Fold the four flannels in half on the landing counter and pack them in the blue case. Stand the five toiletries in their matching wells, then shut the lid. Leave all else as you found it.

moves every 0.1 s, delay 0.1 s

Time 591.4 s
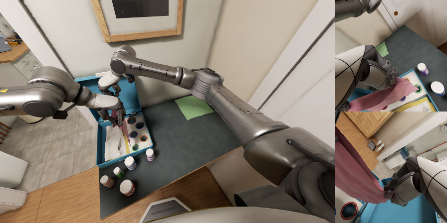C547 R424595365489596525408500460000t517538633i524549634m507549634r489551632e535562342 L443594323500600501409501459000t518453633i527443637m508446637r489449631e352528260 E488546

R472500486t503525490 L471500486t502476489
R472500485t503525490 L471500485t502476489
R471499485t503525490 L472500485t502476489
R471500485t503525490 L472500486t502476489
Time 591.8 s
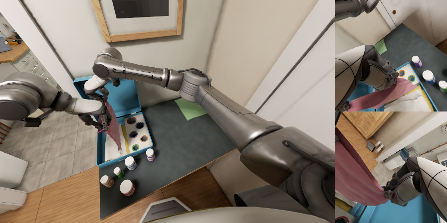C547 R411595359489596525408500460000t517538633i524549634m507549634r489551632e523561339 L430595317500600500409501459000t518453633i527443637m508446637r489449631e348527245 E488546

R472501485t503525490e471495488 L471501486t502476489
R473502486t503525490e472495487 L472502486t502476489
R476502488t503525490 L476503488t502476489
R481502490t503525490 L481503490t502476489
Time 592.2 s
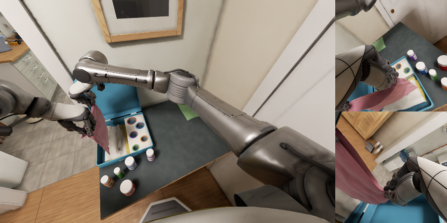C547 R398596353489596525408500460000t517538633i524549634m507549634r489551632e511559334 L417596311500600501409501459000t518453633i527443637m508446637r489449631e346525232 E488546

R487502493t503525490 L487501492t502476489
R493500495t503525490 L493500495t502476489
R498499497t503525490 Lt502476489
Rt503525490 L501499499t502476489
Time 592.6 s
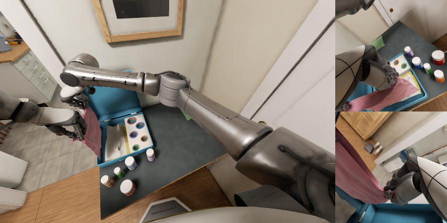C547 R391597350489596525408500460000t517538633i524549634m507549634r489551632e504559331 L410597308500600500409500459000t518453633i527443637m508446637r489449631e347524226 E488546

Rt503525490 Lt502476489
Rt503525490 Lt502476489
Rt503525490 Lt502476489
Rt503525490 Lt502476489
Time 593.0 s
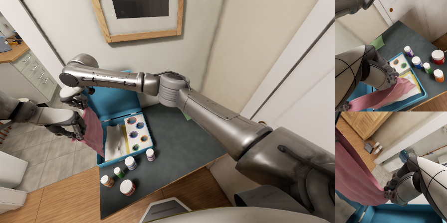C547 R391597350489596525408500460000t517538633i524549634m507549634r489551632e504559330 L409597308500600500409500459000t518453633i527443637m508446637r489449631e346524225 E488546

R503498499t503525490 L503499499t502476489
R504498499t503525490 Lt502476489
Rt503525490 L503499499t502476489
R502499499t503525490 Lt502476489
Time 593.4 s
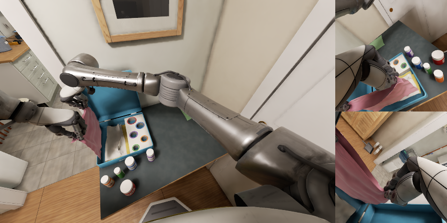C547 R391597350489596525408500460000t517538633i524549634m507549634r489551632e504559331 L410597308500600500409500459000t518453633i527443637m508446637r489449631e346524226 E488546

Rt503525490 Lt502476489
Rt503525490 Lt502476489
Rt503525490 Lt502476489
Rt503525490 Lt502476489
